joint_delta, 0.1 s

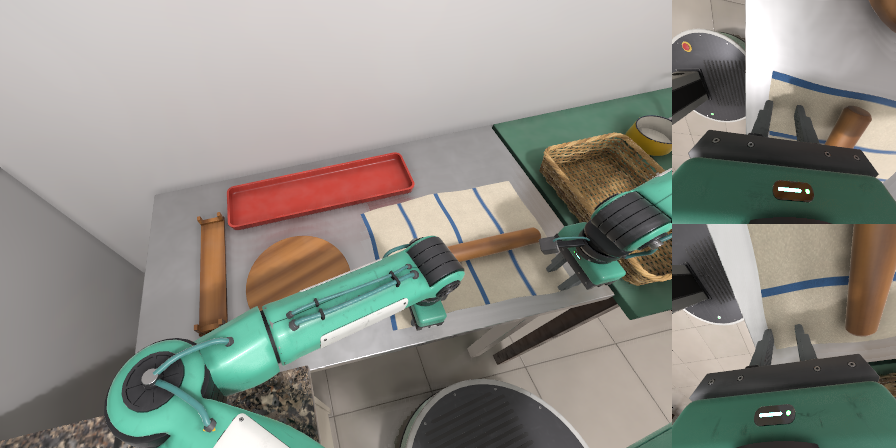R joints 98 46 -114 137 -100 74 11, 373 -171 825, 0 0 -100, 99 -17 0, 32. L joints 87 42 -100 127 80 -82 -14, 426 141 822, 0 0 -100, 99 -17 0, 32. Torso joints 549. Camera 274 323 1477, 53 -15 -84, -37 -93 -7

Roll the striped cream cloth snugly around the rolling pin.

R498500499500497499501500 L499500500501499500501500
